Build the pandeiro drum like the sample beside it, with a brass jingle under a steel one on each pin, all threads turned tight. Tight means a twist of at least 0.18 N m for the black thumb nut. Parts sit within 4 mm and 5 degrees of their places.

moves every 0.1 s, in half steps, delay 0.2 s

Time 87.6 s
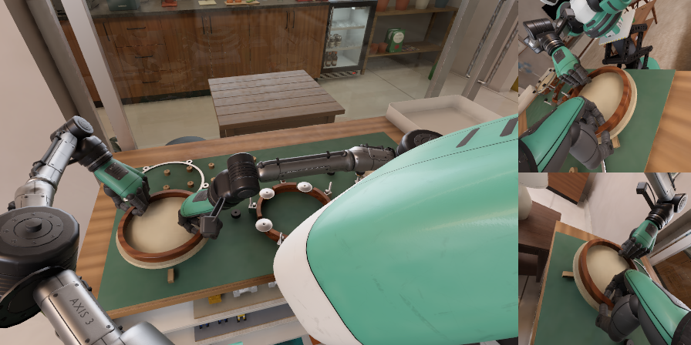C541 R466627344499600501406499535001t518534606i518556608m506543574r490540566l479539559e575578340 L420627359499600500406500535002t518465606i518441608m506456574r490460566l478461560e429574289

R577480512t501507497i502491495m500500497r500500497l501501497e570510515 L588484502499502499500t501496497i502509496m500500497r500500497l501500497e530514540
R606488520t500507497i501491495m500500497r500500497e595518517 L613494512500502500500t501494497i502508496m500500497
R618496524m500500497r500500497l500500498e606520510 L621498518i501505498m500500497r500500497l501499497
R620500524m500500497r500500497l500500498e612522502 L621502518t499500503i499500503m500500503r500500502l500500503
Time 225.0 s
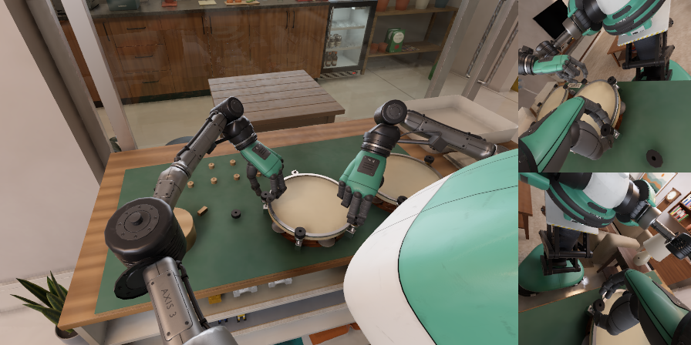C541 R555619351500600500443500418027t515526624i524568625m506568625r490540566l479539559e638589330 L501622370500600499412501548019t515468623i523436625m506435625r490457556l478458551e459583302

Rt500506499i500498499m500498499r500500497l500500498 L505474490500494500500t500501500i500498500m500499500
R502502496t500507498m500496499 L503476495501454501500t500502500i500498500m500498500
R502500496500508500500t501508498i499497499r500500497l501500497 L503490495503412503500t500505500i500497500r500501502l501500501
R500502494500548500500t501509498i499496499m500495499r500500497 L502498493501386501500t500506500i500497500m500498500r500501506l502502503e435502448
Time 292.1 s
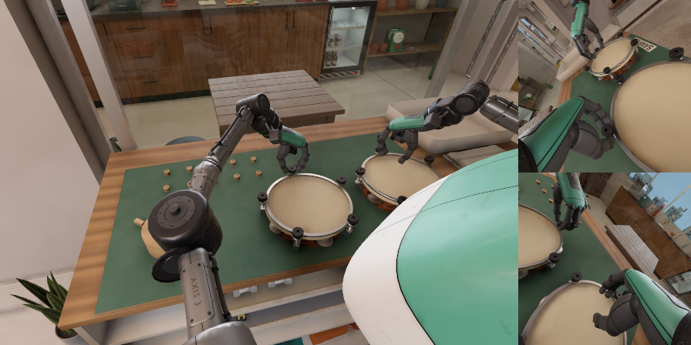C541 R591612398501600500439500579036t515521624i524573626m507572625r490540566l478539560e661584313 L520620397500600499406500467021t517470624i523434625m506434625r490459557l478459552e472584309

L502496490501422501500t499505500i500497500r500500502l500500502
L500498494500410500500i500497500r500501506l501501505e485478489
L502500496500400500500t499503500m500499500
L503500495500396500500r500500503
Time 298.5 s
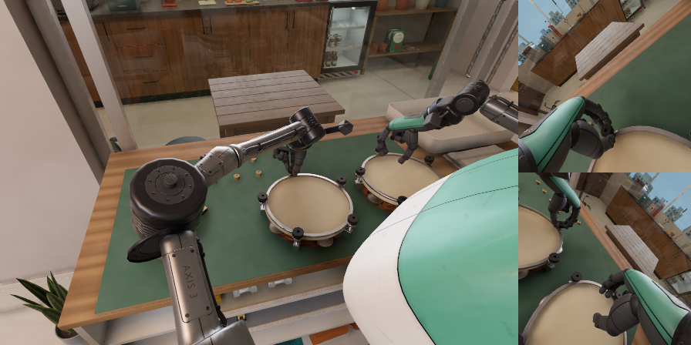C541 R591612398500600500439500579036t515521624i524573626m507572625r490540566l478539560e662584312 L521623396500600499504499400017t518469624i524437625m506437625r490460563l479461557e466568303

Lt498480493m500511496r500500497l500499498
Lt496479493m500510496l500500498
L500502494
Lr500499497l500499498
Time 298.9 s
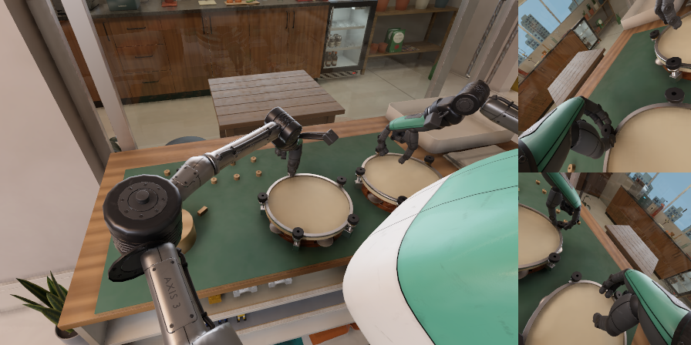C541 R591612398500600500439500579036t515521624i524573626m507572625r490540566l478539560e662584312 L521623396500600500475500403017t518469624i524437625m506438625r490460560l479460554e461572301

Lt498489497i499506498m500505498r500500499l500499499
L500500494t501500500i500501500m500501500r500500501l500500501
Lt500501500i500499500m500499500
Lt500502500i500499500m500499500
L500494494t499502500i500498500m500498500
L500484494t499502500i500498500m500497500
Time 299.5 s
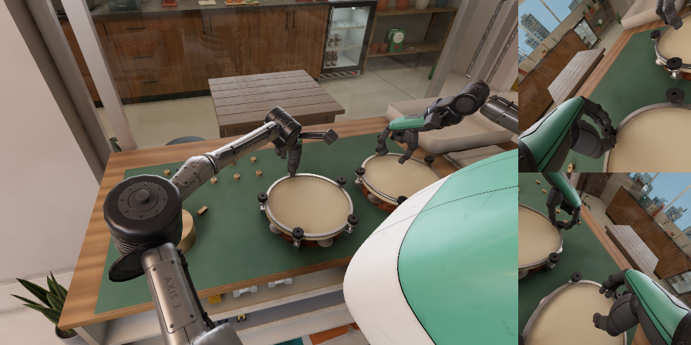C541 R591612398501600500439500579036t515521624i524573626m507572625r490540566l478539560e661584313 L521623396500600500476500403021t519471624i524435626m506436626r490460560l479460554e462572301

L500474494t498507500i500492500m500491500r500500502l500500502
L500472494t498506500i500493500r500499503l501501503
L500478494t497505500i500495500m500495500r500500504
Lr500499503l501501503
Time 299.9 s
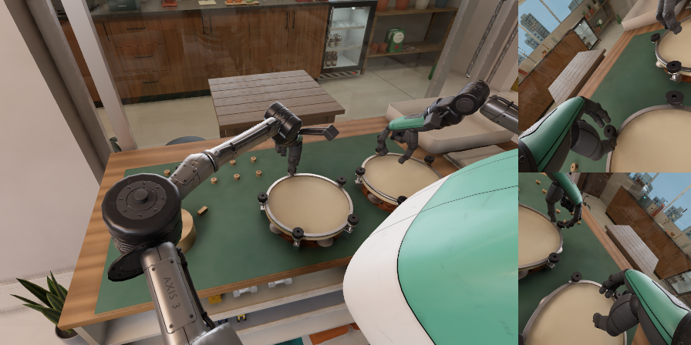C541 R591612398501600500439500579036t515521624i524573626m507572625r490540566l478539560e661584313 L520619396500600500475500403030t518475624i524430626m506430626r490460561l478460555e462571301

L500498497r500500502l500500502
Lr500500502
Ll500500501
Ll500500501
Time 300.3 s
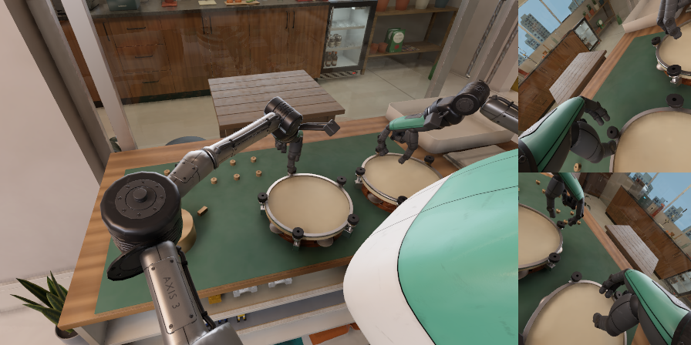C541 R591612398501600500439500579036t515521624i524573626m507572625r490540566l478539560e661584313 L520617396500600500475500403037t515479624i524427626m506427626r491460565l479461558e462570301

Lt499504501i499496501m500504497
Lt499514502i497485502m499518486
Lt500525501i496474500m499527469
Lt501528498i495473497m500524460
L500500494t501520497i494482496m501512467
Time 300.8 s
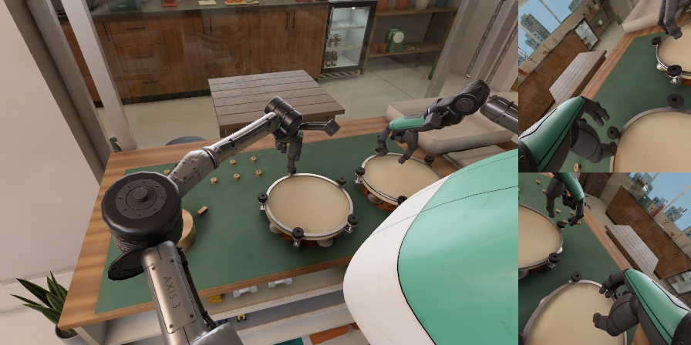C541 R591612398501600500439500579036t515521624i524573626m507572625r490540566l478539560e662584313 L521617396500600500475500403044t514487626i522417628m505440617r491460566l479461559e462570301

hold
Lm501501493
Lm500499496
Lm500499497
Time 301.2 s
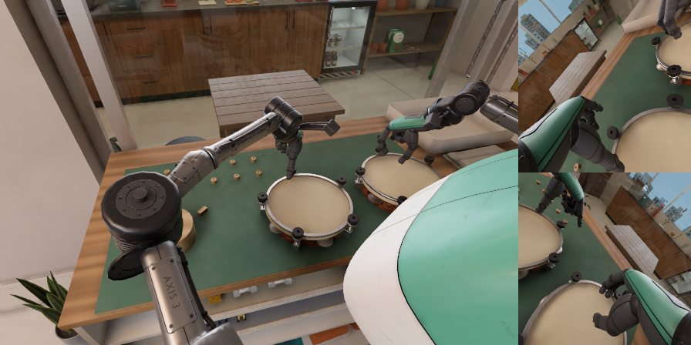C541 R591612398501600500439500579036t515521624i524573626m507572625r490540566l478539560e662584313 L521617396500600500475500403070t515511623i516396624m506457578r491460566l479461559e462570301

Rt500496501i500505501m499496498
Rt499486502i497516502m498483487
Rt500475501i494526500m499473469
Rt500472498i493526497m500476460
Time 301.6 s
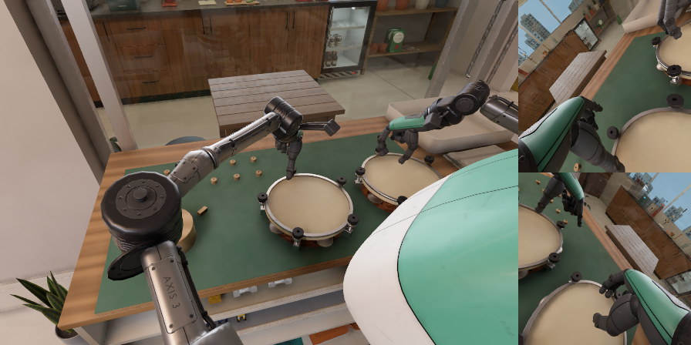C541 R591612398501600500439500579037t515521624i524574626m506572625r490540566l478539560e662584313 L521617396500600500475500403071t516512623i515396624m506457575r491460566l479461559e462570301

Rt501480497i494517496m501488467
Rm501497482
Rt500496499m501499493
Rm500501495
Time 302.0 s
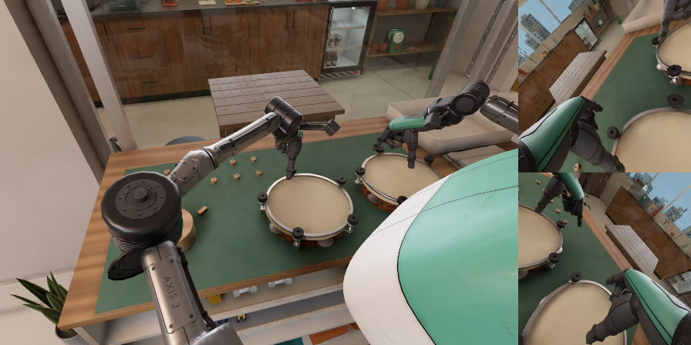C541 R591612398501600500439500579068t515490624i516604624m506543581r490540566l478539560e662584313 L520617396500600500475500403071t516512623i515396624m506457575r491460566l479461559e462570301

hold
hold
hold
hold
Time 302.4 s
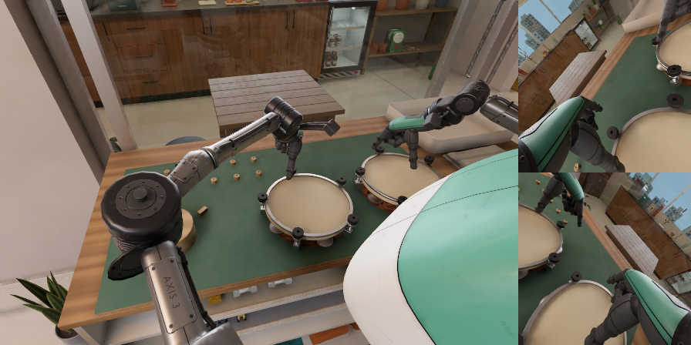C541 R591612398501600500439500579071t515488623i515605624m506544575r490540566l478539560e662584313 L520617396500600500475500403071t516512623i515396624m506457575r491460566l479461559e462570301

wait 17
R483502481500502500500t500505501i500495501 L500500494500494500500t500491501i500505501
R462504464500506500500t500510501i500490501 L500500494500484500500t500485501i500511501
R437506444500510500500t500513501i500488501 L502500496500474500500t500485501i500512501e536500519
R425506433500512500500t500513500i500491499 L502500496500466500500t499488500i499508499
R415508426500512500500t500512500i500490500 L502500496501464501500t499487500i499509499
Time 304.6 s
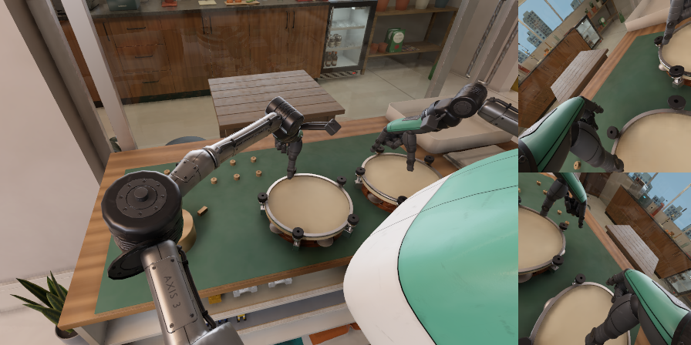C541 R586613394501600500441500581060t515495624i515597626m506544574r490540566l478539560e661584313 L520617396500600500482500402055t516501624i515405626m506457575r491460566l479461559e463569301

R415510426499514501500t500513500i500488500 L500504494499462501500t500486500i500511500
R414510427499514501500t500514500i500487500 L502502496500462500500t500487500i500512500
R414508427500514500500t500512500i500488500e443488551 L502500496500462500500t500490500i500512500
R414508424500514500500t500510500i500490500e436486552 L500500494501464501500t500501500i500505500e548506527
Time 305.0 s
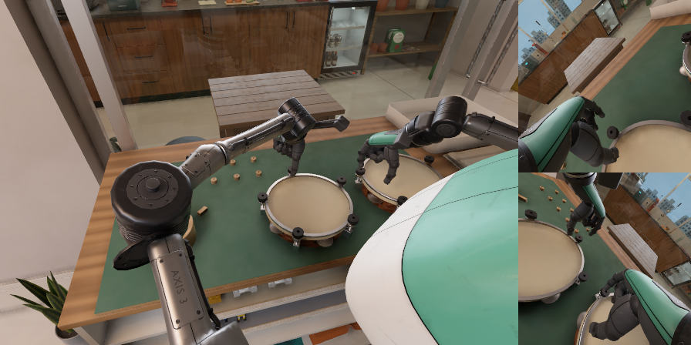C541 R571614381500600500448500585041t515508624i515585626m506544574r490540566l478539560e658583315 L521617396500600500504500400037t515487624i515415625m506457575r491460566l479461559e466566302

R415506426500514500500t500503500i500495500e427488554 L500502494500464503500t501496499i501506499m500500498
R416506427499514501500t500501500i500496500e420486552 L502498496501464501500t500501500i500502500m500500499
R419508430500512500500t500498500i500499500 L503504495500464500500t500497500i500505500
R431508441500510500500t500504499i500494499m500500499r500500499l501500499 L500500497500470500500t500498500i500503500
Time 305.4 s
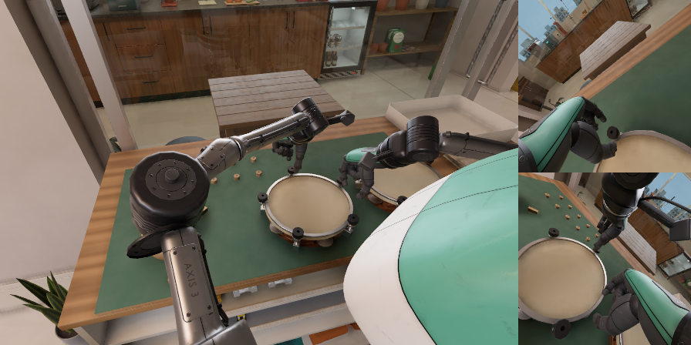C541 R554616367500600500457500590022t515521624i515573625m506543574r490540566l478539560e649579323 L521617396500600500530500405025t515481624i515425625m506457574r491460566l479461559e472563303

R449506455500508500500t500502500i500499500m501500500r500500501l501500500 L499502496499474501500t500487498i501512498m500500498r499500498l500500498
R472502474t500503500i500497500r500500499 L500502494499458501500t500499500i500501500m500500501r499500500l500500501
R489502488t500504499i500496499m500500499l500500499 L502502493500440500500t500492499i500508499m500500499r500500499l500500499
R500514497t500503499i500497499m499500500r500500499l500500499 L503506492500454500500t500505501i499495501m500500502r500500501l500500501
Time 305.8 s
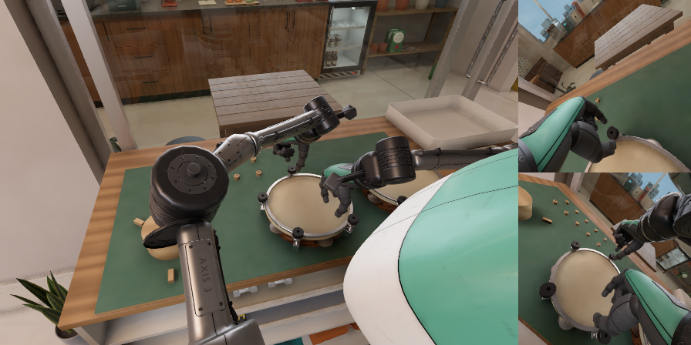C541 R539617355500600500464500593019t515523624i516570625m506543574r490540566l479539559e634576331 L521617396500600500553500415013t515473624i516434624m506457573r490460565l479461558e479563306

R503528497499500501500t500499500i500502500l500499500 L502510493500480500500e544524517
R499534496t500496501i500506501m500500501r500500501l500500501 Lr500500501e532522515
R499534496i499505501 L497502497
R500528494
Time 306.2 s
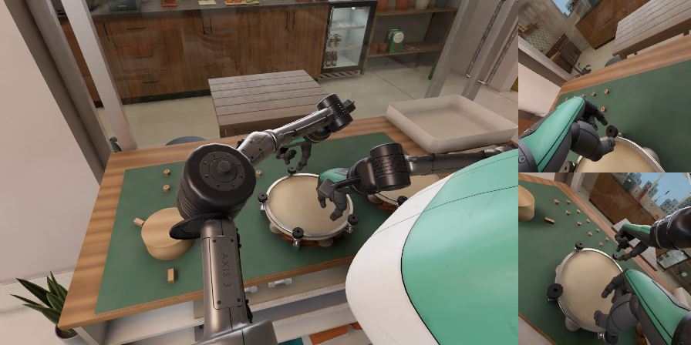C541 R539620355500600500464500593015t515525623i516567625m506543574r490540565l479539559e634577331 L521618396500600499573499431016t515475624i515431625m506457574r490460565l478461559e485563308

R502524496 L500504494
hold
Ri500501500
hold
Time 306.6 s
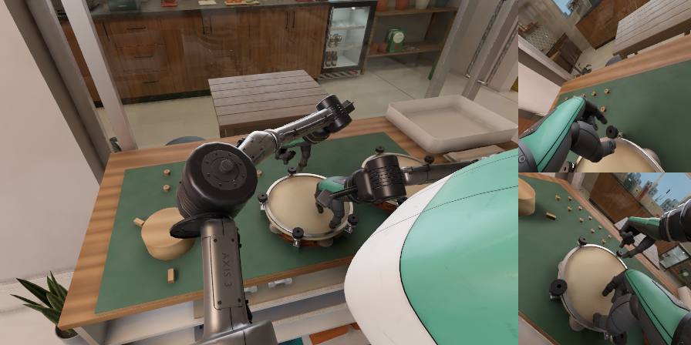C541 R538625355499600501464499593021t515522624i515571625m506543574r490540566l479539560e635579331 L521618396500600500573500431019t515477624i515430625m506457574r490460566l478461559e485563308

Rt500499500
hold
R500512497
Ri500501501
Ri500502501 L497500497
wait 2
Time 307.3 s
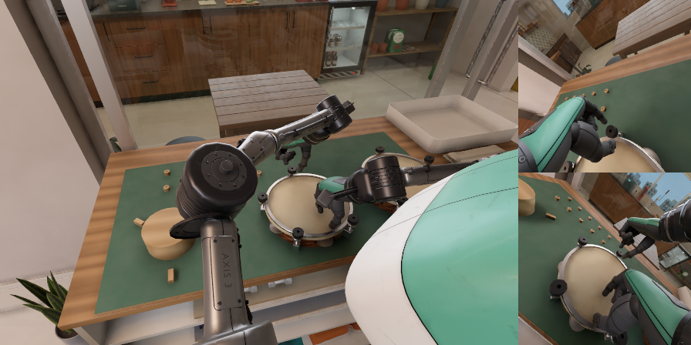C541 R538625355499600501464499593021t515521624i515571625m506543574r490540566l479539560e634580331 L521619396500600500573500431019t515477624i515430625m506457574r490460566l478461559e485563308

hold
R502516496
R502520496i500503501
R502524496
R502528496t499499501
Ri500503501
Ri500504500
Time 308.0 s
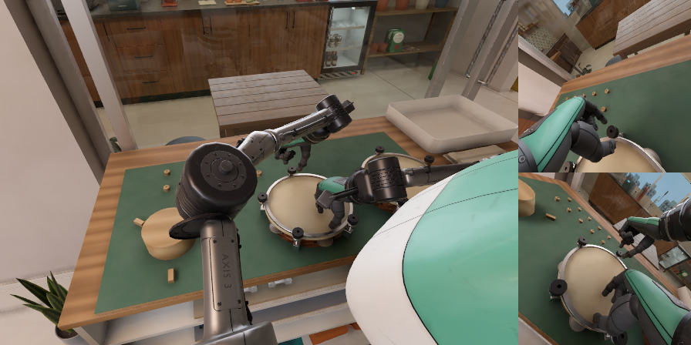C541 R538625355499600501464498593021t515522624i515571625m506543574r490540566l479539560e635580331 L521618396500600500573500431019t515477624i515430625m506457574r490460566l478461559e485563308

hold
hold
R501528499499500499500
Ri500503501
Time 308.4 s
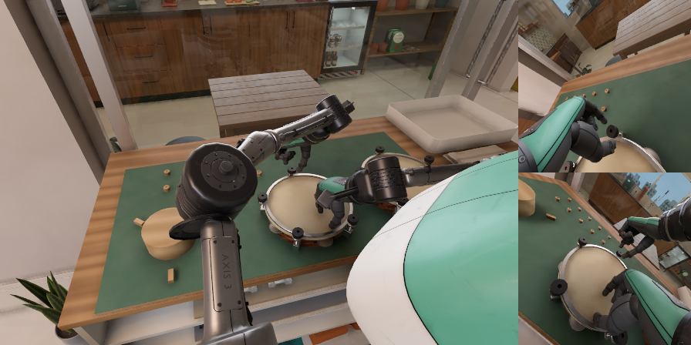C541 R538625354499600500464499593020t515522624i515572625m506543574r490540566l479539560e635580331 L521618396500600500573500431019t515477624i515430625m506457574r490460566l478461559e485563308

Rt499497501
R500530497 L499506499t500497500i500502500
Ri500503501 L499520501500496500500t500494500i500505500
L496534504500494500500
Rt500496501 L496532504t500495500i500505500
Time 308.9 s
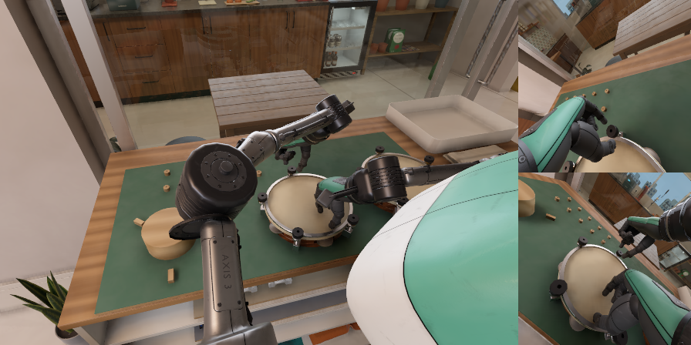C541 R538625354499600500464499593020t515522624i515572625m506543574r490540566l479539560e634580331 L521619396500600500573500432016t515474624i515431625m506457574r490460566l478461559e485564308

L499516501500498500500t500498500i500505500
Lt500500499i500505500
Lt500497499i500502499
Lt500492498i501506498m500500498r500500499l501500499
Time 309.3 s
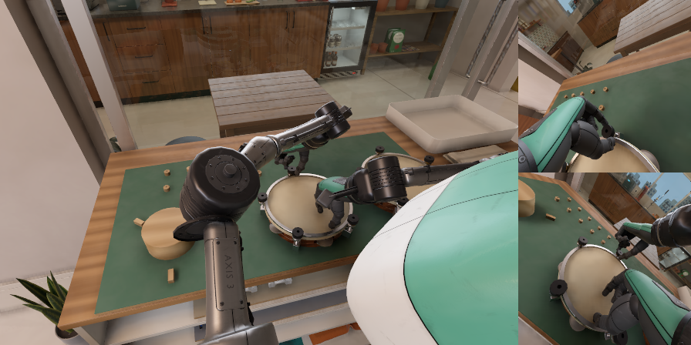C541 R538625355499600501464499593020t515522625i515572625m506543574r490540566l479539560e634580331 L520622397500600500575500434012t515473624i515436626m506457574r490460566l478461559e486565309

Lt501489497i502508497m500500497r500500497l501500497
Rt500496500i500504501 Lt501493499i501505499
Rt500495500 Lt500494499m500500497r500500497
Lm500500497r500500497l500500498
L499506501m500500497l500499498
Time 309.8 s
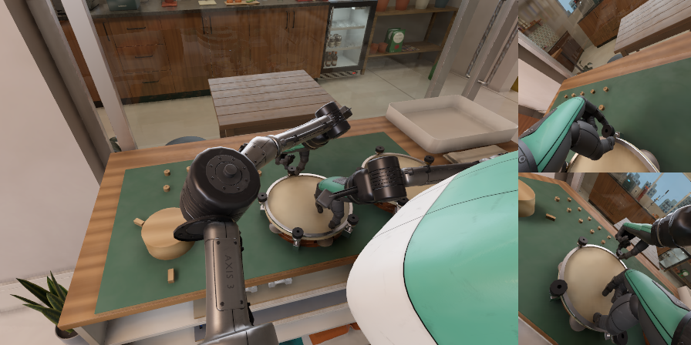C541 R538625355498600501464499593021t515522624i515572625m506543574r490540566l479539560e635580331 L520623397500600500575500434011t515472624i516436625m506457571r490460563l479461557e486565309

hold
Lm500500497r500499498l500499498
Rt500496501 Lt501492498i501506498
Lt501491498i501508498m500500497r500499498l500499498
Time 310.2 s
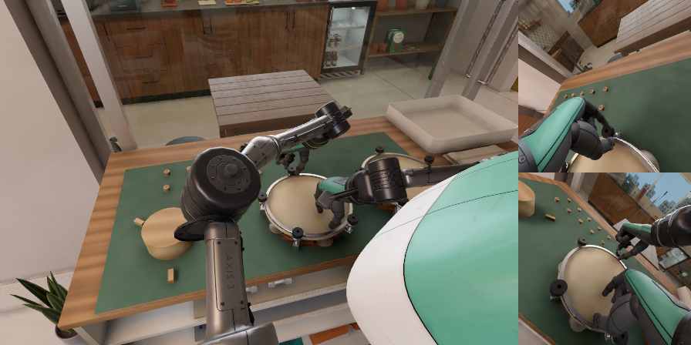C541 R538625355498600502464498593021t515521624i515572625m506543574r490540566l479539560e635580331 L520623397500600500575500433011t515472624i515436625m506457568r490460560l479460554e486566309

Ri500505501 Lt501489497i501509497m500499498r500499498
L499506501500512500500t502484496i502514496m500499498
L499506501499538501500t502476492i503521492l500499499
Rt499495502 L499506501499560501500t502475492i504522492m500499498r499499498
L499506501499570499500t501475491e456520496
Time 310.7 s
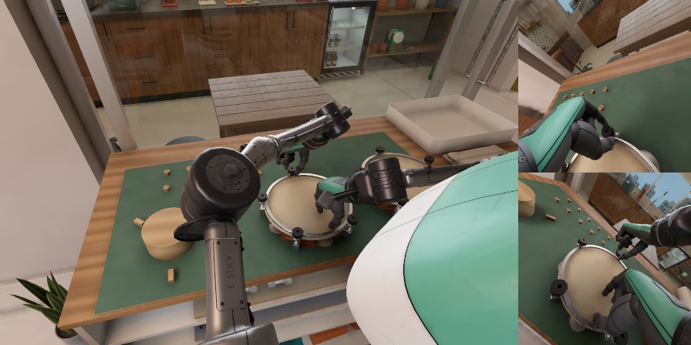C541 R538625355498600502464498593021t515522624i515572626m506543574r490540566l479539560e635580331 L520623397500600500571500430010t516471624i515437625m506456565r490458558l478459553e483565308

Ri500505500 L499506501499564499500l500500499
L499506501500548500500t497476491i504523491r500499499
Rt499493501 L497506503500532500500
L496506501501526499500
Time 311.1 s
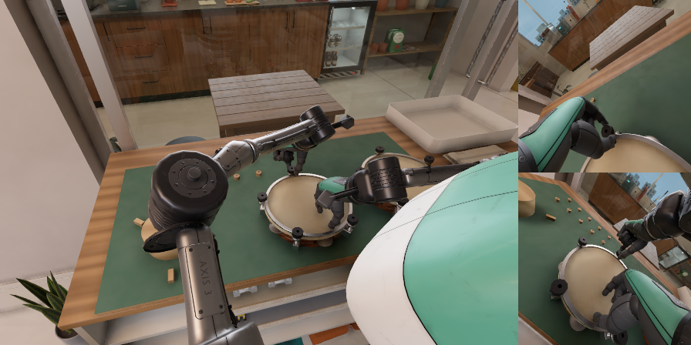C541 R538625354498600501464499593020t515523625i515573626m506543574r490540566l479539560e635580331 L521623397499600500539500408009t520470624i516437625m506455563r490458556l478458552e475565305

Rt499492501 L496506501499524499500t494477492
Ri500503501 L496506501499524499500
L497506503500534500500
Rt499491501i499502501 L497506500500550500500
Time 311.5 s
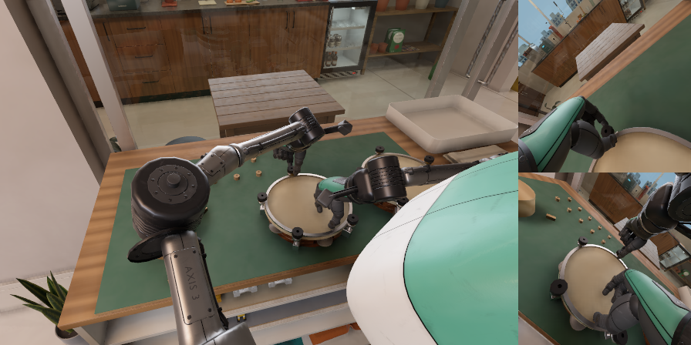C541 R538625354499600500464499593020t515523625i515574625m506543574r490540566l479539560e634580331 L521623397500600500520500402009t521470624i515437625m506455563r490457556l478458551e470566304

L497506500500556500500t492477491e491538508
L497506503499546499500
Ri500503500 L499506501500534500500
L500504497500494500500
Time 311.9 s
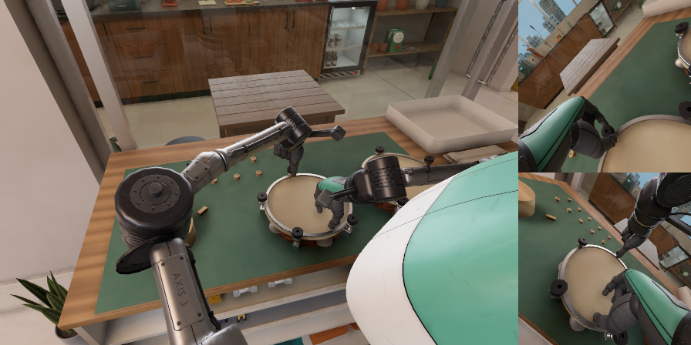C541 R538625355499600501464499593021t515522625i515572626m506543574r490540566l479539560e634580331 L520623397499600500487500401009t521470624i515437625m506455563r490457556l478458551e464570302

Rt500491500 Lt490477492i504523491
hold
hold
R503530495
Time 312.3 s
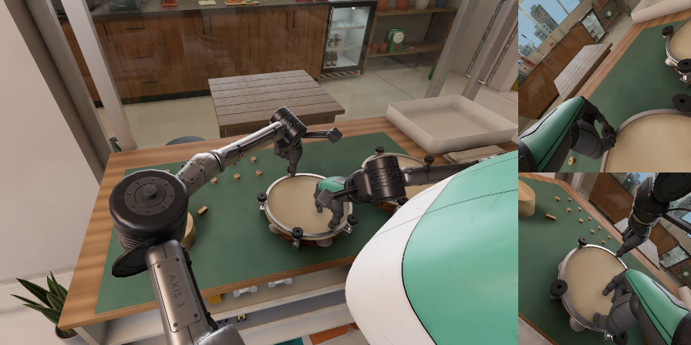C541 R538625355499600500464499593021t515522624i515573625m506543574r490540566l479539560e634580331 L521623397499600500487500401009t519470624i515437625m507455563r490457556l478458551e464570302

Rt500496501i500501500 L499504499500504500500
Rt500505500i500494499m500500499r500500499l500500499 L499504499500518500500
Rt501511499i501489498m500500497r500500497l501500497 L499504499499532499500
Rt501513498i502486498 L497504500499540499500
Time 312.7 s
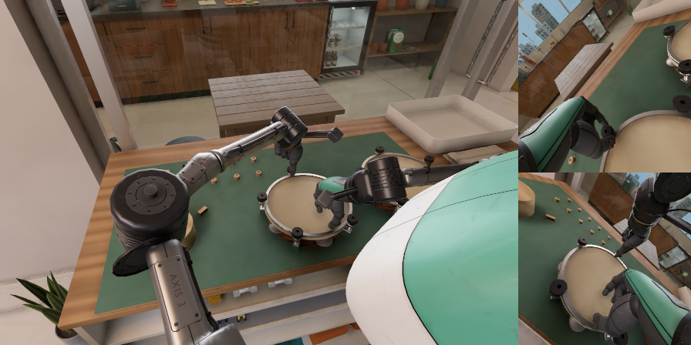C541 R538625355498600501464498593021t515521624i515573625m506543574r490540566l479539560e635580331 L521623397499600500485500401009t517470624i515437625m507455563r490457556l478458551e463570302

R503530497m500500497r500500497l501501497 L500504500499538499500
Rt500509499i500496500m500500497r500500497l501500497 L500504500500526500500
Rt500505500i499503501m500500497
Rt500502500i499506501m500500497r500500497l500500498
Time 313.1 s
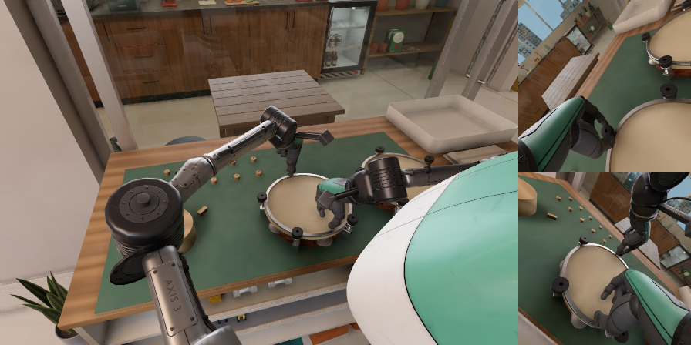C541 R538625354499600500464500593011t515526623i517561623m506543571r490540563l479539557e635580331 L521623397500600500464500407009t517470624i515437625m507455563r490457556l478458551e462574302

Rt500500501i499508502m500500497l500501498
Rt500499501i499508502m500501498r500501499l500501499
Rt500498501i499509502m500500501l500500501 L500504500499510499500
Rm500500503r500501502l500500502 L501504499499524499500
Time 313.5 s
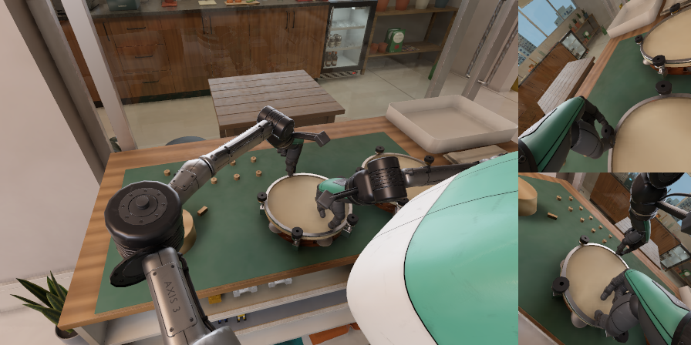C541 R538625354499600499464500593011t515526623i517561623m506543567r490540560l479540554e635580331 L520623397500600500459500409009t517470624i515437625m507455563r490457556l478458551e461575302

Rt500498501r500500503l500500503 L499504499499536499500e528534523
Ri499508502m500500503l500500502 L500504497500540500500t493478491i505525490
Ri499508502r500500502l500499502 L500504497500532500500
Rt500498502m500500502 L500504497500518500500i502524490
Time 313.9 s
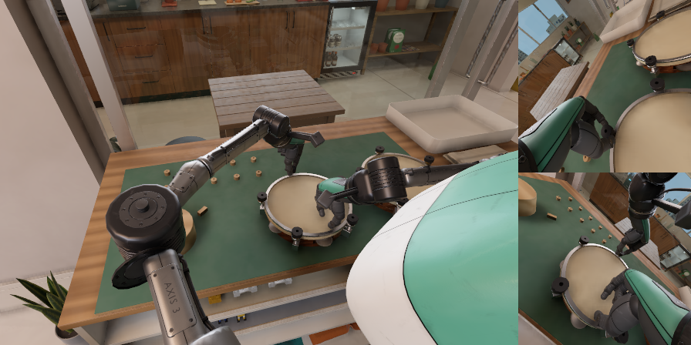C541 R538625354499600500464500593013t515525623i517563623m506543569r490541561l479540555e635580331 L521623397500600500448500415009t517470624i515437625m506455563r490457556l478458551e461577302

R501530501m500500502r500500501 L496502504t498477491i492511495
Rr500500501l501500501 Lt506480493i494507496
R501532501i499506501 Li498509495
Li500510495
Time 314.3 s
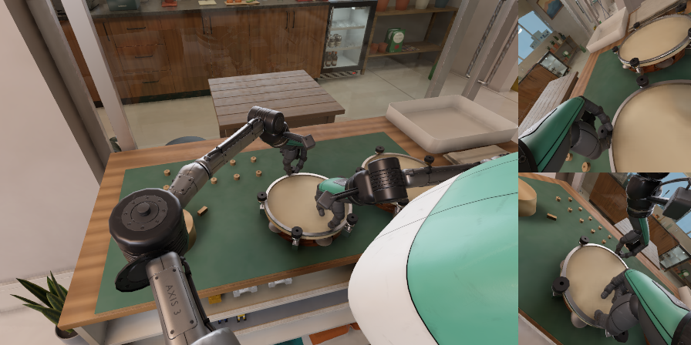C541 R538625354499600500464499593012t515527623i516565624m506543571r490541563l478539557e635580331 L522623395500600499435500424000t509467623i521449622m506455563r490457556l478458551e461579303

Rt500494501
Rm500500501r500500501
Lt508486496i500503498m500501502r500501502l501500501
L491496511t507499500i498491502m500502507r500501504l501502503
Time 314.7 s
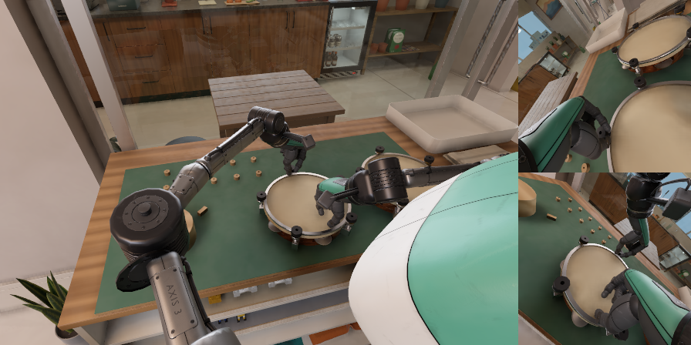C541 R538625354498600501464499593011t515528623i516567624m506543572r491541564l479539558e635580331 L522623395500600499435500424000t509467623i518449622m506455563r490457556l478458551e462579303

L491484511t506508501i497482503m500501509r500503507l501502507
L491472511501492501500t504510501i497480504m500499507r500502508l500501504
L490476509501460501500t501510501i497480503m500500502r500501505l500501502
L499494501501424501500i498493501m500500502r500500502l500500502e526468509
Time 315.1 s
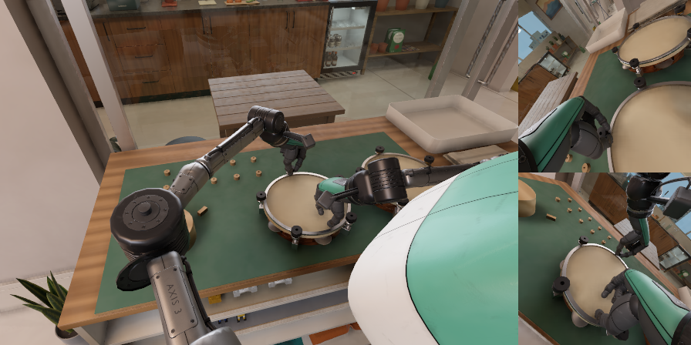C541 R538625354498600501464499593012t515528623i516566624m506543573r491541565l479539558e635580331 L521621396500600500435500424008t515470624i517438624m507457570r490459561l479460556e462578303

L499502501501400501500t500501500i499500500r500500501
L498502504501394501500i500503500m500500502r500500501
L498504504500390500500l501500501e583472530
L497504503500384500500
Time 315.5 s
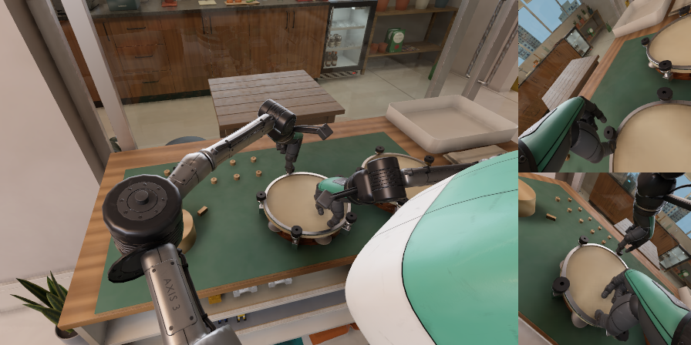C541 R538625355498600501464499593012t515527623i516566624m507543573r491541565l479539558e635580331 L520619397500600500473500404021t516478624i514427626m507456573r490460565l478461558e463570302

L499502501501400501500i500501500
L500504500500444503500l500500501
L499506499499482501500
hold
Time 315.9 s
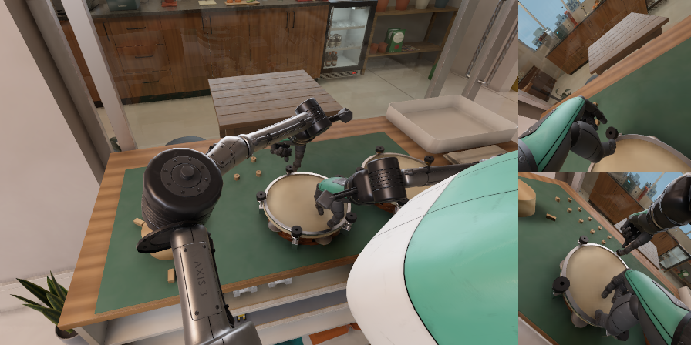C541 R538625355498600501464499593012t515528623i516566624m507543573r491541565l479539558e635580331 L520618398500600501550501414020t515477624i515429626m507456574r490460566l479461559e478563306

hold
hold
hold
hold
L499506499
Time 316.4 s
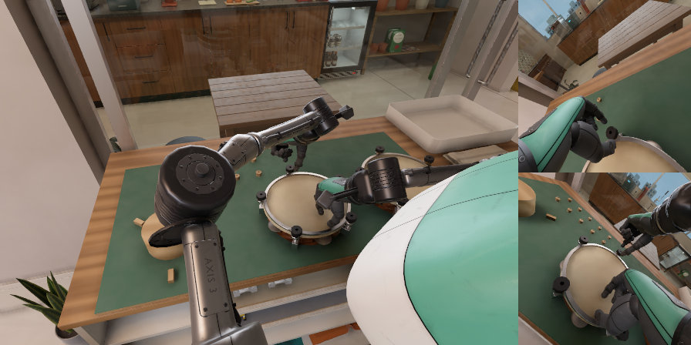C541 R538625355498600501464499593012t515528623i516566624m507543573r491541565l479539558e635580331 L519619398500600501552501415019t515477624i515429626m507456574r490460566l479461560e478563306

hold
hold
L500506500
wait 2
L501520499497490500500t500496500i500505500
L501534499497482500500i500506500
L501532499t500496500i500506500
L500514500500494500500t499496500
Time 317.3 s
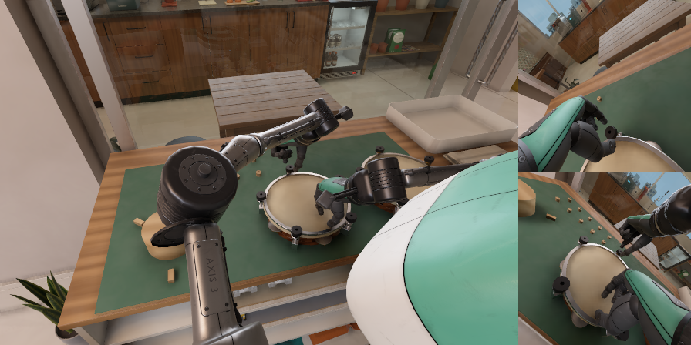C541 R538625355498600501464499593012t515528623i516566624m507543573r491541565l479539558e635580331 L520622398500600500557500418015t515474624i515433626m507456574r490460566l479461560e480564307

L499506499i500501499
Lt499500500i500503499
Lt501496499i501508498r500500499l500500499
Lt501491498i502513497m500500497r500500497l500500497
Lt501488497i502515496l501500497
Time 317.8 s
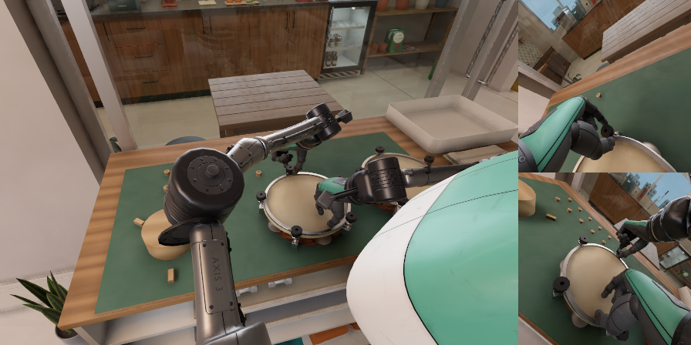C541 R538625355498600501464499593012t515527623i516566624m507543573r491541565l479539558e635580331 L520623398500600500559500420012t515472624i515435625m507456574r490460565l478460559e481565307

L499506499500512500500t501482494i503520493m500500497r500500497e511520509
L499506499500534500500t502477492i504525491m500500497r500500497l501499498
L499504499500550500500t502477492m500500497l501500498
L499504499499558499500i505525490m500500497r500500497l500500498
L500504500499548499500t499477492m500500497r500500497l500500498
